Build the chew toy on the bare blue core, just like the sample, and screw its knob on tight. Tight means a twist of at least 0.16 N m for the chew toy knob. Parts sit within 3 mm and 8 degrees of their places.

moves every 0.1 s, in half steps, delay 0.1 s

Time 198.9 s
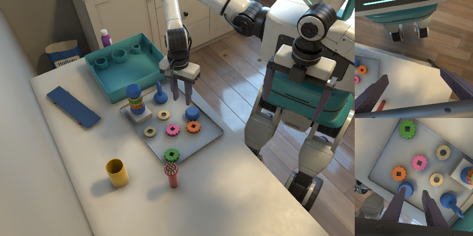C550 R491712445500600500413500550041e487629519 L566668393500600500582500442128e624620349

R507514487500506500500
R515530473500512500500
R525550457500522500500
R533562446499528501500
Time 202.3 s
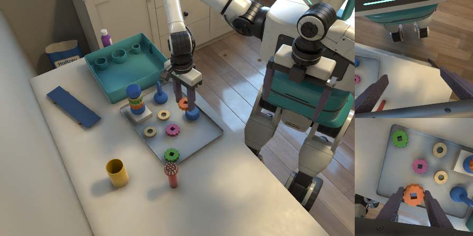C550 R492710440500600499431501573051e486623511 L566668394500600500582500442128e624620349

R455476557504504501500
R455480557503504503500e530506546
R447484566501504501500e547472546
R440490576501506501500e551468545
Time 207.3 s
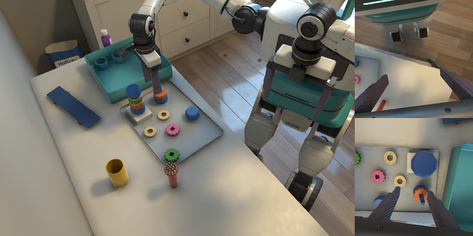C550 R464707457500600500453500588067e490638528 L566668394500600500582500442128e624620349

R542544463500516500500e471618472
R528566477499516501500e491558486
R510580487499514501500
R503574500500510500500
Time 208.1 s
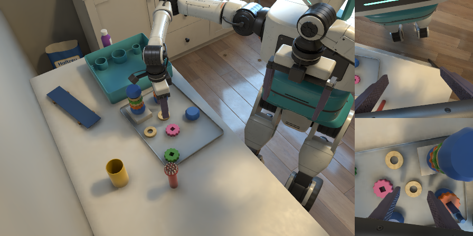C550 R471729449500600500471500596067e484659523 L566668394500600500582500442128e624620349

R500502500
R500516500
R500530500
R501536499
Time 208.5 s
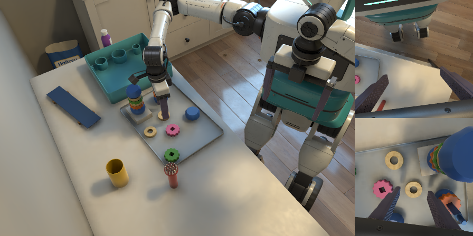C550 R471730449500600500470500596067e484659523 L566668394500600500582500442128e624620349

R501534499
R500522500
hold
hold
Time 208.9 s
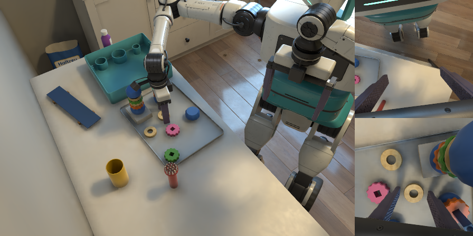C550 R471737449500600500470500596067e484662523 L566668394500600500582500442128e624620349

R500498500500500500470
hold
hold
hold
hold
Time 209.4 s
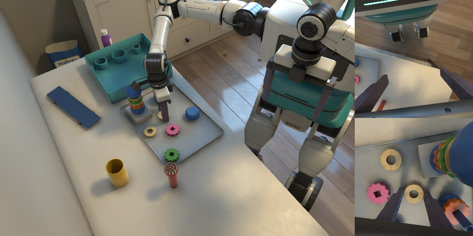C550 R471737449500600500470500596048e484662523 L566668394500600500582500442128e624620349

hold
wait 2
R500484500
R500464500
R500440500
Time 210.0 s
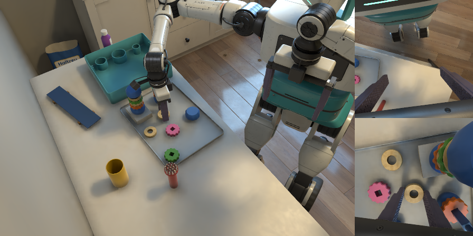C550 R471734449500600500470500596047e484661523 L566668394500600500582500442128e624620349

R500422503
R497414511
R496414524e517408517
R496422541e538378529
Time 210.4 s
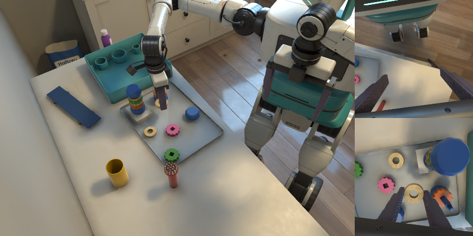C550 R471720450500600500470500596047e485654524 L566668394500600500582500442128e624620349

R492434557
R489458571500500500500
R488484575
R491506561
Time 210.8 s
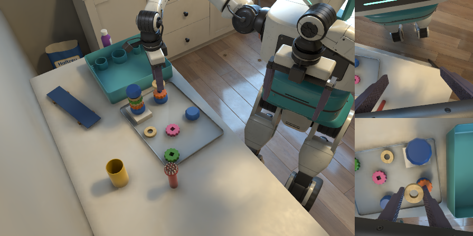C550 R469705463500600499470501595047e496631532 L566668394500600500582500442128e624620349

R493516541
R497512520
hold
hold
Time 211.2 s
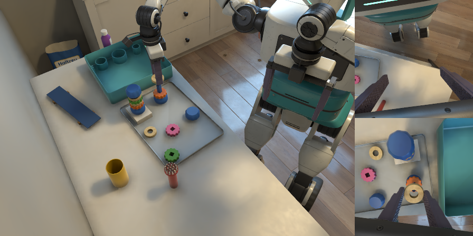C550 R468708471500600500470500595047e503626536 L566668394500600500582500442128e624620349

R499510499
R499520499
R500524500
R500524500
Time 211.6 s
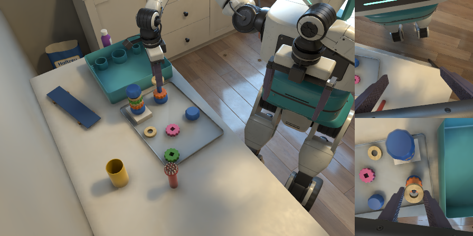C550 R468710471500600500470500595047e502627536 L566668394500600500582500442128e624620349

R500524500
R500526500
R500532500
R500536500
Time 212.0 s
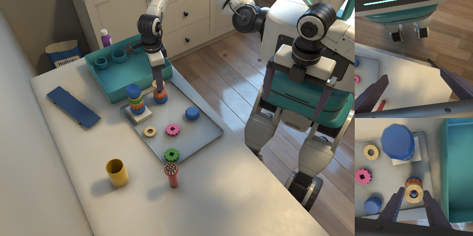C550 R467715471500600500470500595047e501628535 L566668394500600500582500442128e624620349

R500538500
R500536500
R500522500
hold
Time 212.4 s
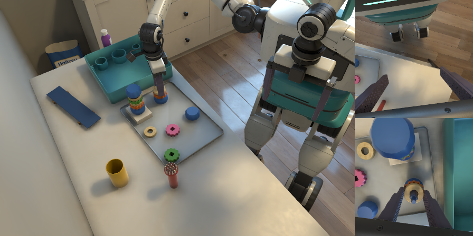C550 R468724471500600500470500595047e499630534 L566668394500600500582500442128e624620349

hold
R500500500500500500517
R500500500
hold
hold
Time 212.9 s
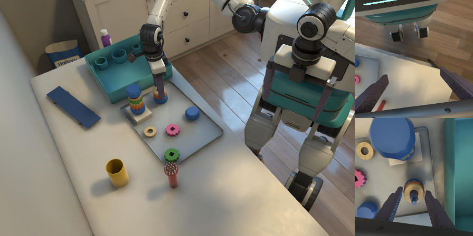C550 R468724471500600500470500595064e498630534 L566668394500600500582500442128e624620349

R500496500500500500506
R500482500
R500462500
R500434497500498500500
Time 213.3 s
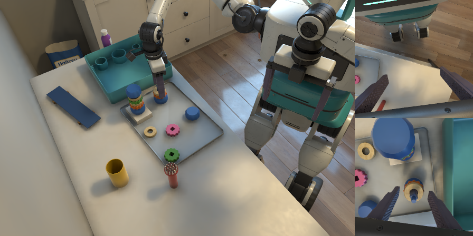C550 R468721471500600500470500595070e499629534 L566668394500600500582500442128e624620349

R501418490
R507428465
R511450438500498500500
R511480435
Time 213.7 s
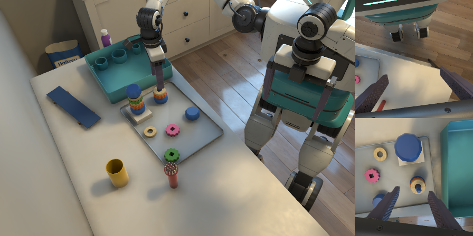C550 R469706466499600500469500595070e500628535 L566668394500600500582500442128e624620349

R509502445
R508510449
R508510452e457562464
R507510459e471524466
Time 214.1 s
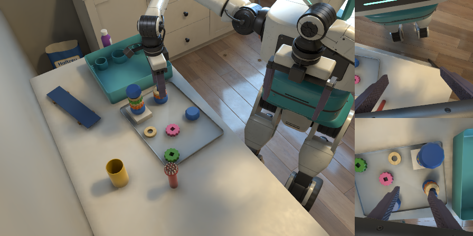C550 R471706453500600500468500595070e489639527 L566668394500600500582500442128e624620349

R505510463e486476466
R507508462
R508508460499498499500
R505508460
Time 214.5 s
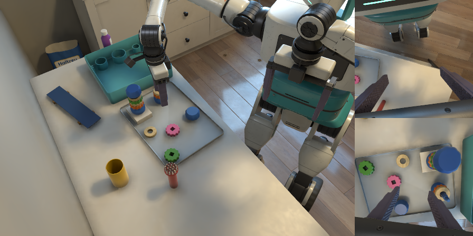C550 R472708445500600501469499595070e485637520 L566668394500600500582500442128e624620349

R508512446
R512516422499498501500
R516520406
R517522402
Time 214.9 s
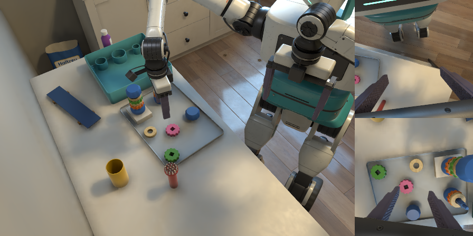C550 R474711431500600501467499594070e483624505 L566668394500600500582500442128e624620349

R516522404497498500500
R515522405
R515534414
R513550426497498500500
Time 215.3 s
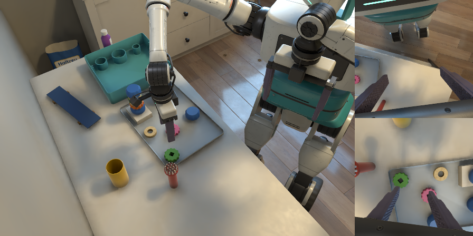C550 R478716410500600501466499594070e483618481 L566668394500600500582500442128e624620349

R507554453
R501548479
R497530494
R497512500
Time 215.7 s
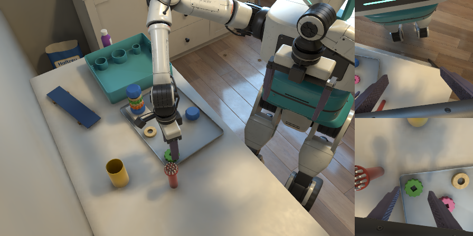C550 R479727402500600501465499594070e482622467 L566668394500600500582500442128e624620349

hold
hold
R500508500
R500518500
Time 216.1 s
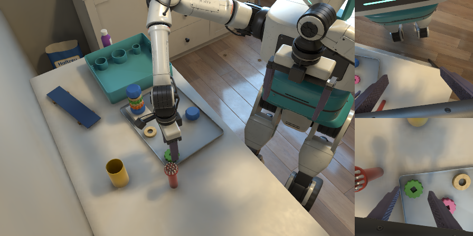C550 R479728402500600500465500594070e482623467 L566668394500600500582500442128e624620349

R500524500
R500524500
R500522500
R500520500
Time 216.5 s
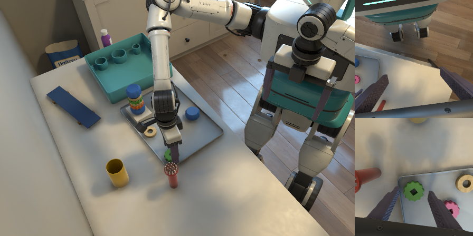C550 R479733402500600500465500594070e482624465 L566668394500600500582500442128e624620349

R500512500
hold
hold
R500500500501500499470
hold
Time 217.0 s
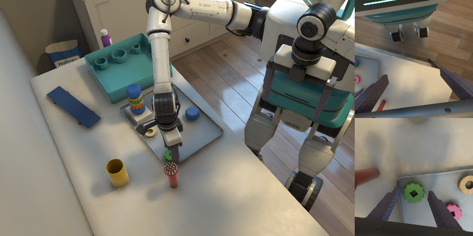C550 R479735402499600500465500594070e481626464 L566668394500600500582500442128e624620349

hold
hold
hold
hold
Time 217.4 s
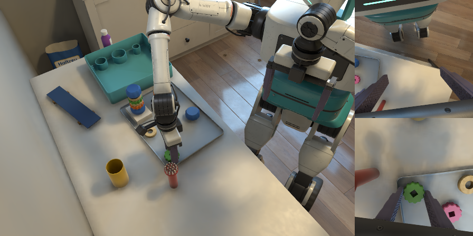C550 R479735402500600501465500594052e481626464 L566668394500600500582500442128e624620349

hold
hold
R499480504
R497458514499502501500
R493444544500506500500
